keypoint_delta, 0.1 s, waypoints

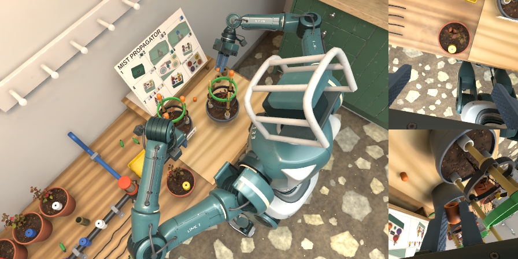R 42 1025 795, -31 70 -65, 64 -35 -68, 18. L -130 835 306, 0 100 0, 64 0 77, 110. Base. Camera 1258, -6 90 43, 100 7 0

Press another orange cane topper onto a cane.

R492486497509462457492476487 L501500500 B500499500
